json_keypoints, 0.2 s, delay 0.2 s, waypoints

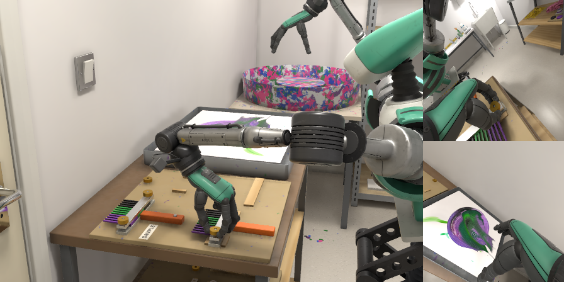R 424 -419 333, 0 0 -100, 100 0 0, 96, tips 15 -12 123, 21 106 124, 4 106 125, -13 107 122, -28 104 102. L 488 352 50, -1 1 -100, 99 -15 -1, 17, tips 15 -31 123, 24 -62 125, 7 -64 124, -10 -43 56, -22 -42 51. Base. Camera 243 1273 577, 25 -91 -32, -96 -26 0
{"right": {"points": [424.0, -419.4, 453.3, 365.9, -419.5, 333.4, 481.9, -419.5, 333.3], "thumb": [14.9, -12.0, 123.1], "index": [21.1, 105.6, 124.2], "middle": [3.9, 106.3, 125.3], "ring": [-12.5, 106.7, 121.6], "little": [-28.2, 104.3, 102.2]}, "left": {"points": [489.0, 350.6, 169.6, 506.6, 348.8, 49.5, 469.6, 354.3, 49.8], "thumb": [15.2, -30.6, 123.5], "index": [23.7, -62.1, 124.8], "middle": [6.6, -63.7, 124.3], "ring": [-10.0, -42.9, 56.1], "little": [-22.1, -42.3, 50.8]}, "base": [0.0, 0.0, 0.000]}

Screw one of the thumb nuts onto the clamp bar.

{"right": {"points": [423.7, -419.8, 453.1, 365.7, -419.8, 333.2, 481.7, -419.8, 333.1]}, "left": {"points": [488.7, 350.0, 171.0, 499.5, 348.9, 50.9, 476.4, 352.4, 51.1], "thumb": [14.7, -38.6, 121.5], "index": [23.2, -58.7, 123.8], "middle": [6.6, -58.7, 122.9], "ring": [-10.2, -42.4, 55.9], "little": [-21.1, -40.6, 52.3]}, "base": [-0.1, 0.3, 0.000]}
